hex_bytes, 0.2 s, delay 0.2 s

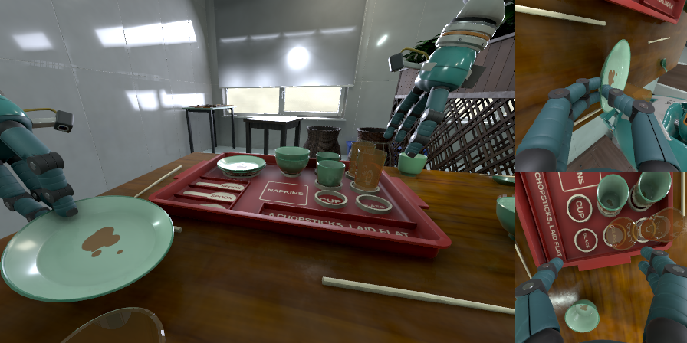R 274 72 365, -23 97 11, 38 -2 93, 113, tips 0 -66 145, 12 64 147, -12 64 147. L -227 118 197, 61 77 -20, 73 -64 -25, 0, tips 0 7 145, 12 -6 145, -12 -6 146. Base. Head 0 21. Camera 956, 0 35 94, 100 0 0

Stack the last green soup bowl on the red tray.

59B6E577D85780B6FA1BC800800800800800800800800800A8085B82C7F78E16FAFFF800800800800800800800800800800800800800800
